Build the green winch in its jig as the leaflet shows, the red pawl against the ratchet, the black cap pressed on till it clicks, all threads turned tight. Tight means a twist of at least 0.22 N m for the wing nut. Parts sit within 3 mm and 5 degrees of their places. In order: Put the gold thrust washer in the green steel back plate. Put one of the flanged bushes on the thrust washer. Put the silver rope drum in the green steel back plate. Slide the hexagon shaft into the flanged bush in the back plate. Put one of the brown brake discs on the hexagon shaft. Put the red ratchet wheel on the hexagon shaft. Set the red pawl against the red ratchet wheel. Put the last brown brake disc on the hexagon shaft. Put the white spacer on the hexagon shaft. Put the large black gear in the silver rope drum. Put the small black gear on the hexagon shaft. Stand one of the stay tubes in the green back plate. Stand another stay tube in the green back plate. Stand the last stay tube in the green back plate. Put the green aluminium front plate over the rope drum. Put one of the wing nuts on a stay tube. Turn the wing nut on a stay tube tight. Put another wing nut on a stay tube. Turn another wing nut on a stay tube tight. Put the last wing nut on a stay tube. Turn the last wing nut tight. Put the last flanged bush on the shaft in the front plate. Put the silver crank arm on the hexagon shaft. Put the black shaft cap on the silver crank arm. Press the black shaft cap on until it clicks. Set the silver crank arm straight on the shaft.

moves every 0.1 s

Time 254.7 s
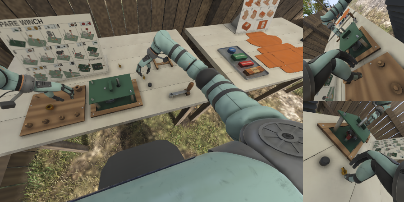C560 R494615364500600500406500466027t513519604i520559605m505559605e561577319 L406604311500600500415500447026t513480605i520441606m505441606e371563230

R500504499
hold
hold
hold
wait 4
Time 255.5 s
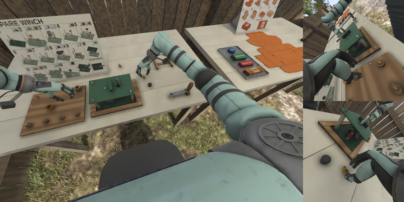C560 R494617364500600500406500466027t513519604i520559605m505559605e561577319 L406604311500600500415500447026t513480605i520441606m505441606e371563230

R501504499500501501500
R501510498
R501511498
R501508499
